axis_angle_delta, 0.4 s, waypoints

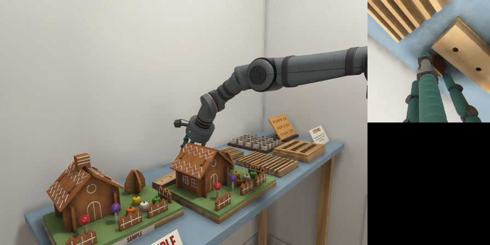R 879 -109 33, 56 -7 -83, -83 6 -56, 53. Base. Camera 146 572 381, 72 -66 -19, -68 -73 -4

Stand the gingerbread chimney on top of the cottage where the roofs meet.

position: 0.0 0.0 0.0; rotation: 0.16 0.03 -0.99 0.3; gripper: 3.5
base: 0.0 0.0 0.0
